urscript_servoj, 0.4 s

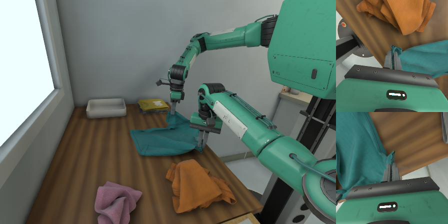R joints 74 52 -103 110 68 -70 71, 509 -258 880, 4 -1 -100, -12 -99 1, 3. L joints 41 19 -71 108 46 -102 140, 433 11 865, -1 0 -100, 90 -44 -1, 5. Torso joints 740. Base. Camera 661 508 1227, -15 -90 -41, -99 13 8
servoj([1.2882, 0.9044, -1.7932, 1.9189, 1.1867, -1.2158, 1.2357]) # right
rq_move(248) # right
servoj([0.7180, 0.3322, -1.2382, 1.8772, 0.8044, -1.7720, 2.4433]) # left
rq_move(244) # left
set_torso([0.740])
set_base([0.000, 0.000, 0.0000])

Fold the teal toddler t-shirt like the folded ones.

servoj([1.2982, 0.9937, -1.7845, 1.9276, 1.1705, -1.2098, 1.4118]) # right
rq_move(255) # right
servoj([0.7188, 0.3319, -1.2370, 1.8780, 0.8055, -1.7742, 2.4452]) # left
rq_move(252) # left
set_torso([0.739])
set_base([0.000, 0.000, -0.0002])
